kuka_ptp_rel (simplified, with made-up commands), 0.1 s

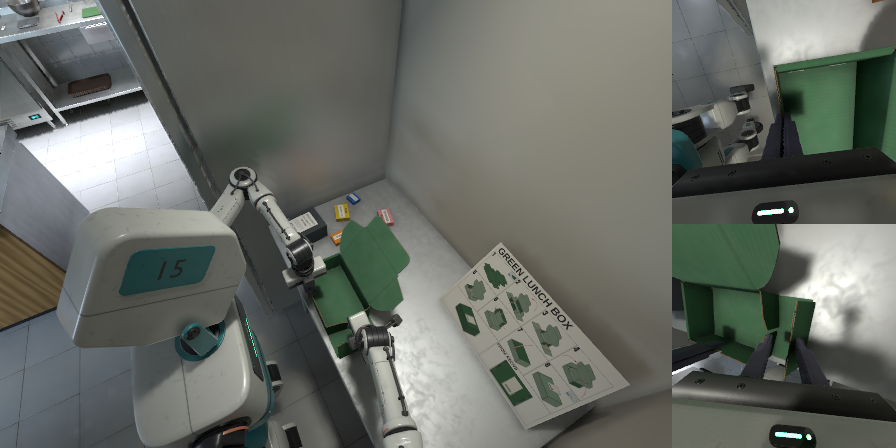R joints 104 34 -112 111 104 -49 70, 409 -21 76, 0 41 -91, 0 -91 -41, 43. L joints 96 51 -104 130 86 -80 -10, 336 183 52, 1 0 -100, 100 1 1, 2. Torso joints 399. Base. Camera 252 -331 1066, 22 58 -78, 91 -41 -4

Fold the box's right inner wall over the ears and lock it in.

R: PTP_REL {A1 0.25, A2 -0.94, A3 0.36, A4 -0.45, A5 0.36, A6 -0.47, A7 0.55}
R: GRIP(73.8)
L: GRIP(0.0)
